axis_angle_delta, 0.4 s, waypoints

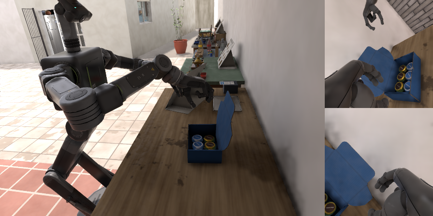R 573 -171 326, 27 5 -96, 92 27 27, 44, tips 15 17 125, 24 76 125, 6 76 125, -10 40 66, -21 39 60. L 475 157 230, 33 -26 -91, -48 78 -40, 34, tips 15 -22 124, 23 -71 125, 6 -71 125, -10 -40 66, -21 -39 59. Base. Camera 543 -944 664, -15 90 -42, 99 12 -8

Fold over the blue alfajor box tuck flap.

right position: 7.2 7.7 -0.3; rotation: 0.41 -0.57 0.71 3.8; gripper: 4.5; thumb: 0.0 -0.1 0.0; index: 0.0 0.1 0.0; middle: 0.0 0.0 0.0; ring: 0.0 0.0 0.0; little: 0.0 0.0 -0.1
left position: 5.7 -3.1 -7.2; rotation: -0.93 -0.28 -0.22 8.3; gripper: 2.8; thumb: 0.0 -0.6 -0.1; index: 0.0 0.3 0.0; middle: 0.0 0.3 0.0; ring: 0.0 0.0 0.1; little: -0.1 0.0 -0.1
base: 0.0 0.0 0.0
